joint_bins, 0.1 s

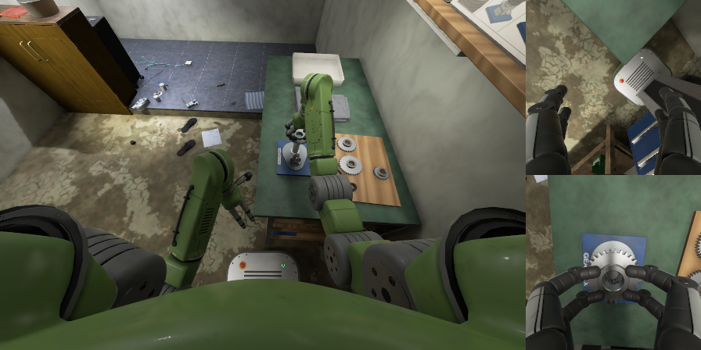R joints -5 16 48 55 124 143 -143, 618 -154 133, 16 1 -99, 3 -100 0, 30, tips 18 -23 131, 18 23 131, -18 19 131, -18 -19 130. L joints -20 -61 87 94 109 165 166, 307 99 116, -1 -7 -100, -78 -62 5, 126, tips 18 74 147, 18 -74 147, -18 -74 147, -18 74 147. Torso joints 661. Base. Camera 100 1 710, 49 0 -87, 1 -100 0

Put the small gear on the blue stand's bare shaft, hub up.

128 128 125 128 131 125 128 29 128 128 128 128 128 128 128 128 128 128 128 128 128 128 128 128 128 128 128 255 128 128 128 128 128 128 128 128 128 128 128 128 128 128 128 128
